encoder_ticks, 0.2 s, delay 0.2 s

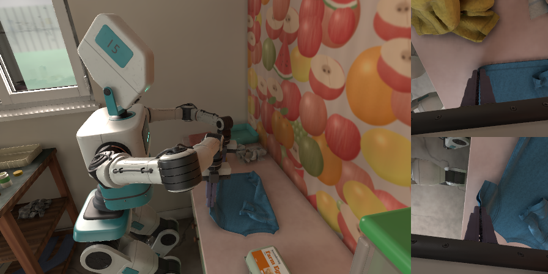R joints 114 44 -116 119 -72 77 -23, 357 -177 79, -12 0 -99, 99 1 -12, 3. L joints 79 24 -81 89 86 -98 -33, 450 92 33, -13 1 -99, 98 -13 -13, 5. Torso joints 220. Base. Camera 279 -899 701, 10 90 -43, 99 -15 -8
3350,2544,726,3401,1231,2922,1788,3,2943,2321,1131,3066,3027,928,1677,5,220,0,0,2048

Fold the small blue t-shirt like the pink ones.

3357,2506,738,3258,1313,2985,1707,0,2957,2281,1134,2971,3056,893,1627,6,219,0,0,2048
